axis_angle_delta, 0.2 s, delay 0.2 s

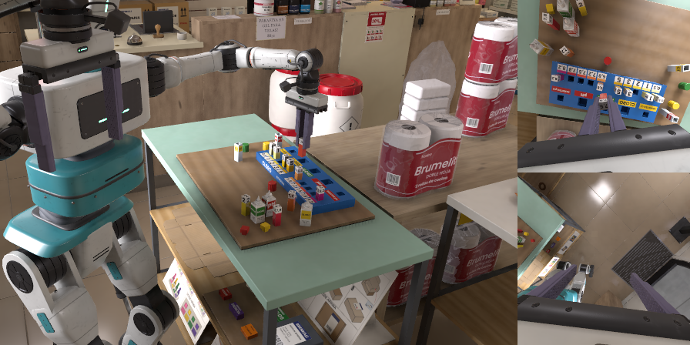R 410 -332 457, 0 0 -100, 0 -100 0, 128. L 417 509 153, 0 0 -100, -95 30 0, 17. Base. Camera 986 -836 788, -42 79 -45, 87 49 3

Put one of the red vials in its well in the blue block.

right position: 0.0 0.0 0.0; rotation: 0.97 0.23 -0.01 0.1
left position: 5.5 -6.1 -4.5; rotation: -0.01 0.00 -1.00 18.8; gripper: 0.9
base: 0.0 0.0 0.0
